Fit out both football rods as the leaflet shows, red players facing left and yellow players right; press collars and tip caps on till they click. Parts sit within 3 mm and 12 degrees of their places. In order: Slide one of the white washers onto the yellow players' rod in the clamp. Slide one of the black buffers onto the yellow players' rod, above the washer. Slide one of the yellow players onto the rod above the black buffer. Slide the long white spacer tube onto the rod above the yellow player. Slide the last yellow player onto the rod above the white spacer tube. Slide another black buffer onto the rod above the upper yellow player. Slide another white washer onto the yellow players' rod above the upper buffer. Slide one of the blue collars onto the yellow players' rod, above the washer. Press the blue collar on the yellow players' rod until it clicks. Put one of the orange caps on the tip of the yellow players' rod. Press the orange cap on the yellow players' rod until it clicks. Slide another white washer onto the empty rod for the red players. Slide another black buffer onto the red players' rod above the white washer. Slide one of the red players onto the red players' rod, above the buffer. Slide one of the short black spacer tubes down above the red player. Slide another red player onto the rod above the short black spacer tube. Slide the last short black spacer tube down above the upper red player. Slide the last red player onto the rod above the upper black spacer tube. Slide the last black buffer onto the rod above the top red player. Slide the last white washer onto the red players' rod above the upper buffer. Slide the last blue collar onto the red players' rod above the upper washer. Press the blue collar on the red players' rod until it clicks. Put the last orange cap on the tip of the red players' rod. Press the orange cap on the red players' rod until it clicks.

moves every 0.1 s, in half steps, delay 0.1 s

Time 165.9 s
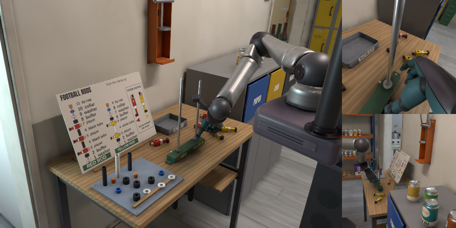C525 R539651531463591520548500588057t515498625i515596625m506543574r490540566l479539560e595557549

R465472393490476478500t500511500i500489500
R456472384491472477500t500513500i500489500
R449476381494470479500t500511500i500488500
R443480381496468485500t500509500i500489500e381488447
R434488386497466490500t500500499i500497499e380484437
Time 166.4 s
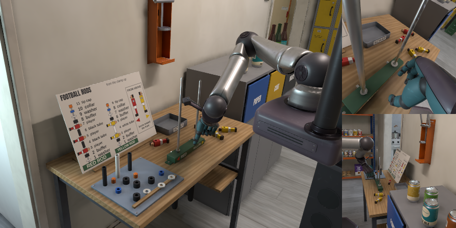C525 R532646510474596509533500594029t515517625i515578626m506543574r490540566l479539560e579557545

R427494390499466498500t500506499i500493499m500500497r500500497l501501498e390494436
R422500393500464506500t500499500i500499500m500500501r500499500l501500500
R419504398499464513500t500504500i500495500m500500499r500500499l500500499
R416508401499464519500t500501500i500501500m500500502r500500501l500500501
R414512404498464523500t500504500i500497500m500501500e433524442
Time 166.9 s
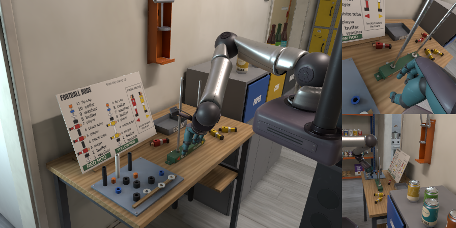C525 R516645488474597503509500600020t515522624i516570625m506543573r490540565l479539559e556557532

R414516410499466525500t499500500i500502500m500500501r500500501
R419522419497468526500t500499500
R435526440497476520500i499502500
R454528461498484513500
R474520481
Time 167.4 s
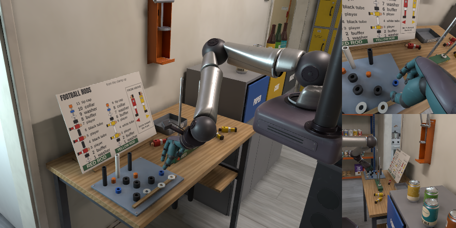C525 R498649470460591494486500599019t515523624i516571625m506543574r490540566l479539560e544561520

R490510493499496504500
hold
hold
R502498499
hold
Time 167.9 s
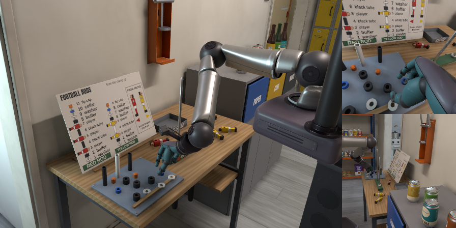C525 R494651468457590492482500598020t515522624i515571625m506543574r490540566l479539560e542563518

R498504499
R493514498
R487530498
R478546496
R476552496
R478548496
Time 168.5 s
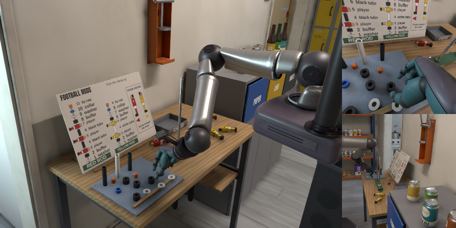C525 R491657467457590492482500598020t515522624i515571625m506543574r490540566l479539560e541565517

R487534498
R493518498
hold
hold
hold
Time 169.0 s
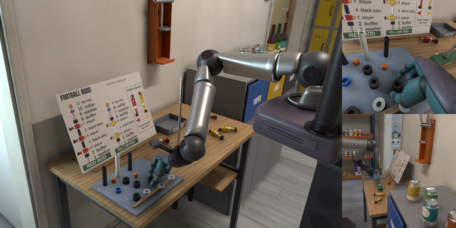C525 R488663467457590492482500598020t515522624i515571625m506543574r490540566l479539560e539569514

Rt500505500i500496500
hold
Ri500496500
Rt500504500i500495500
hold
Rt499503500i500495500
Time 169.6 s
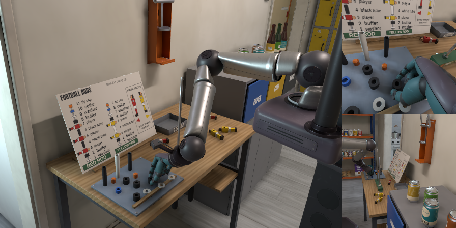C525 R488663467457590492482500598011t515528624i515566625m506543574r490540566l479539560e539570514

Rt500499500i500499500
Rt500505499i501494499m500500499r500500499l500500499
Rt501511497i502489497m500500497r500500497l500500497
Rt501514496i502487496l501500497
R502496501m500500497r500500497
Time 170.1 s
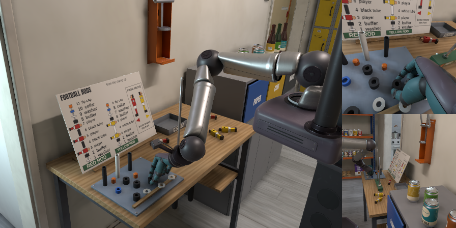C525 R488663467457590492482500598009t515530624i516563625m506543572r490540564l479539558e539569514

R505482503500502500500t502514496i502486495m500500497r500500497l501501498
R509462510500504500500m500500497l500500498
R523438523500510500500m500500497r500500497l500500498e517464529
R536418540501516498500i502487496m500500497r500500497l500500498e529456544
R553408555501524496500
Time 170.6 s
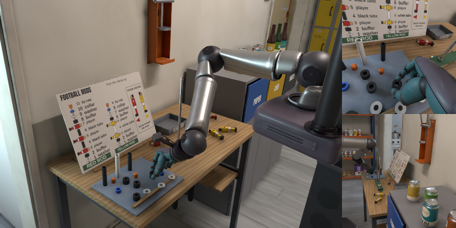C525 R490656469457590493485500599008t515530624i516563625m507543567r490540560l479539554e540566516

R563404567501528496500m500500497r500501498l500501498
R571408573501530496500
R574410577501530496500
R572410577501528496500m500501498r499501499l500501499
R572408577501526496500e571408546
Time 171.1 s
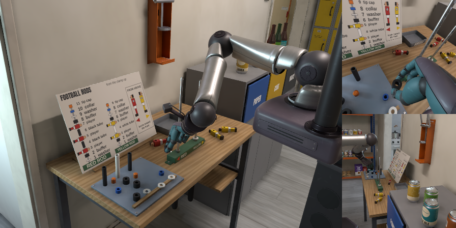C525 R504637483459591502505500600008t515530624i516563625m507544564r490541558l479541552e551555527

R572404575499524498500e583398543
R573402573499520498500m500501500r500501499e595400539
R570402571499516498500e609410539
R568400572502514499500e618416535
R567402574502512499500e632424531
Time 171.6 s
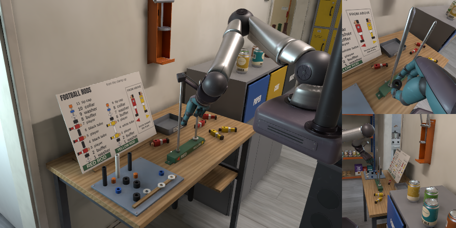C525 R518618499461592507519501598009t515530624i516563625m507545563r490542556l478541551e569536537

R566404577501512502500
R563406582501510502500
R560408587501510504500
R557410590501510504500e669452493
R555412590502510506500e665468486
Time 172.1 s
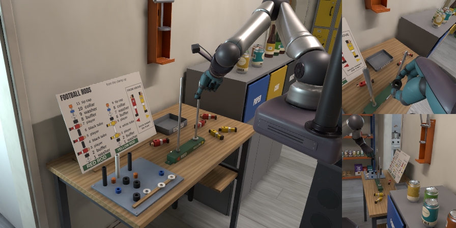C525 R531598515461591511527500596009t515530624i516563625m507545563r490542556l478541551e599521541

R549418590504510505500e648480480
R541428586504508505500e626490476
R524450570503506503500
R510470551501504502500t503514496r500501499
R502486529
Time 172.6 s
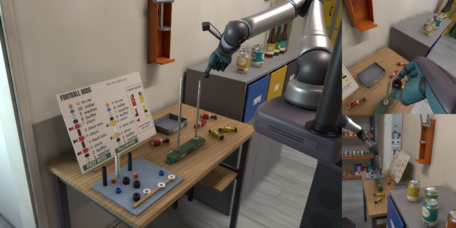C525 R539583533459590514533500594009t515530624i516563625m507545563r490542556l478541551e628516537

hold
hold
hold
hold
R492504500
R484508502
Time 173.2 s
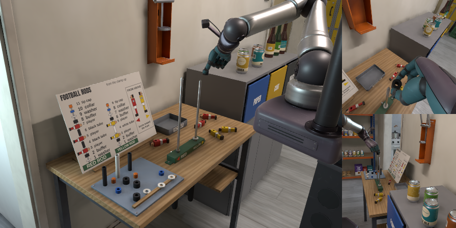C525 R539582535459590514533500594009t517530624i516563625m507545563r490543556l478541551e631516536

R478512504
R478514504
R484518502
R490520501
R496522499
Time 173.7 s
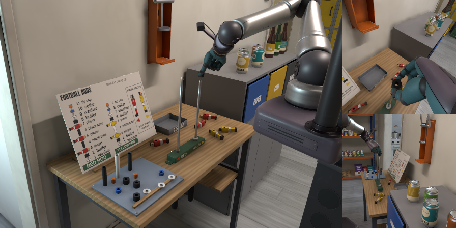C525 R535586536459590514533500594009t517530624i516563625m507545563r490543556l478541551e626517538

R499526498
R502532499
R501536498
R501548498e482526516
R501562498e477536521
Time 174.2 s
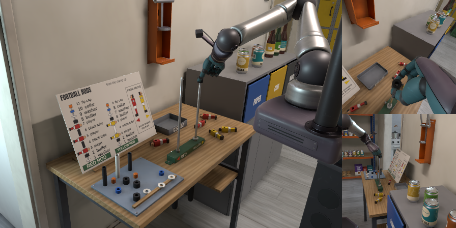C525 R535592536459590514534500594009t517530624i516563625m507545563r490543556l478541551e624519540

R502586499e465548524
R501608498e456560529
R501624498e453572532
R501632498e449584531
R501636498e450592529
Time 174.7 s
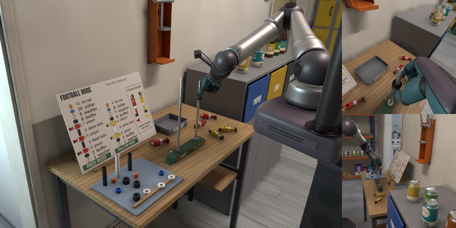C525 R535612536459590514533500594009t516530624i516563625m507545563r490543556l478541551e617529545

R501638498e453596524
R501638498e453598518
R501636498e456596513
R501622498e462592507
R501606498
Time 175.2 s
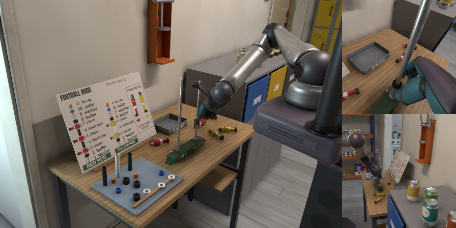C525 R535641536459590514534500594009t516530624i516563625m507545563r490543556l478541551e607548550

R502580499
R502554499
R499528498
hold
hold
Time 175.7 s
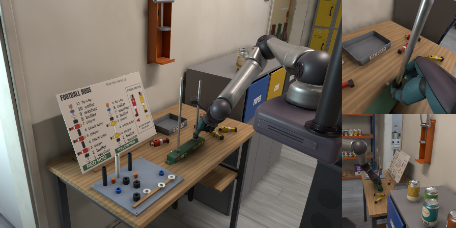C525 R535654536459590515533500594009t516530624i516563625m507545563r490543556l478541551e603560550

R502500499
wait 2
Rt501507498i501493498
Rt499500500i500500501
Rt500498500i500502500
Rt500496500i500504500
Rt500496500i500504499
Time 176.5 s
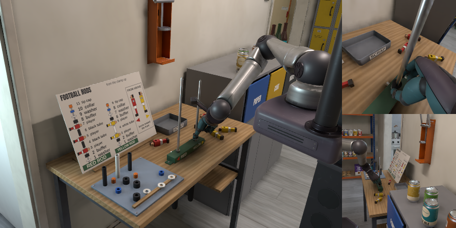C525 R535655536459590514533500594011t516529624i516565626m507545563r490543556l478541551e603560550

Rt500497500r500500501
Ri500502500m500499505r500499502l500499504
Rt500499500m500499506r500498506l500499503
R505492496t499499500m500500506r500499504l501498506
R511478495i499501500m500500506r500497504l501499504
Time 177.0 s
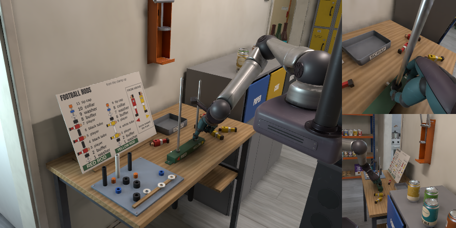C525 R535655536459590514533500594017t516525624i516569625m507544567r490542559l478540554e603560550

R523464493m500499505r500498504l501499504
R538454493l500500502
R554460507500498500500
R571470530500496500500m500500501r500501501l500500501e586450496
R584486555500492500500r500501501
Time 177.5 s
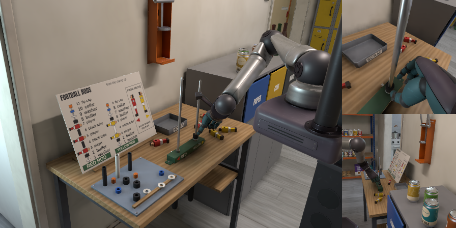C525 R540648536459590514533500594018t515524624i515570625m507543573r490539564l479539559e608554550

R594496575501486502500r500501501
R600502588501478502500
R604506593500472500500r500500501e637422455
R606508592500470500500e628432447
R604508595500470500500e616444442
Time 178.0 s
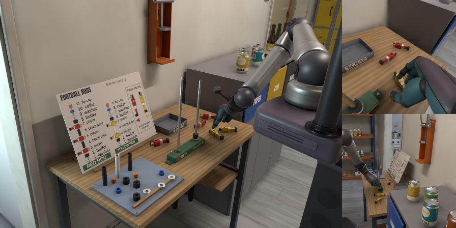C525 R558647550457590510523500597018t515524624i515570625m507543574r490540566l479539560e632540546

R599508590500474500500e599460445
R588512583500478500500e582480453
R567518566499484498500e560500468
R540526545e536518488
R519524524500494500500e516522498
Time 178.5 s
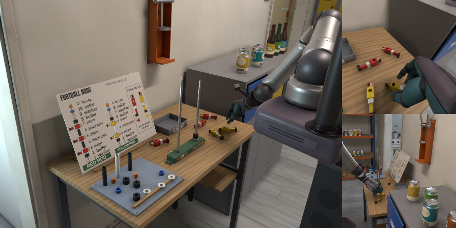C525 R577650568456590502505500600018t515524624i515570625m507543574r490540566l479539560e652533535

R507516510e507516502
Re502508501
R500500500502500499500
hold
hold
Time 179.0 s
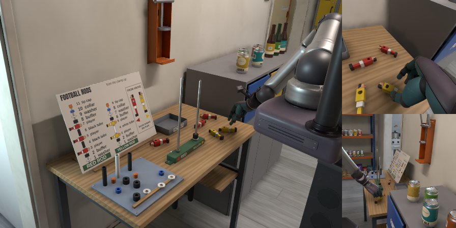C525 R580653571456590501502500600018t515524624i515570625m507543574r490540566l479539560e654536535

R493508498500502500500
R487522498500504500500
R479540498500504500500
R474550497500506500500
R475550499
